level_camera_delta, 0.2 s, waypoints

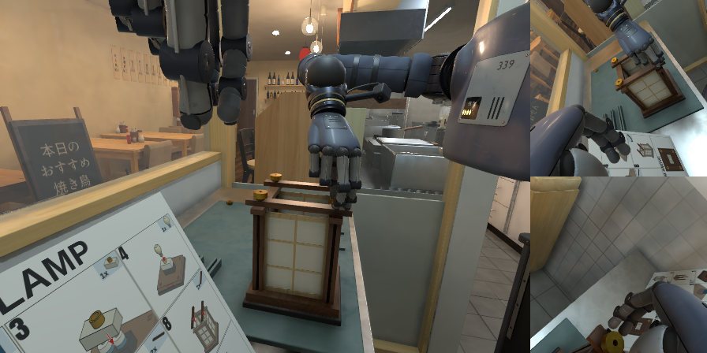R 123 140 430, -1 100 0, 1 0 -100, 30, tips 15 24 124, 24 69 125, 7 69 126, -10 40 66, -22 39 60. L -31 -3 152, 0 100 0, -5 0 -100, 20, tips 15 -29 124, 24 -65 125, 6 -64 125, -10 -40 66, -21 -39 60. Base. Camera 380, 1 24 97, 100 -2 0

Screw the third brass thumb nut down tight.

R499500500500461499500t500499500i500501500m500500500r500500500l500500500 L500500500500500500501t500500500i500500500m500500500r500500499l501500499 B500500500
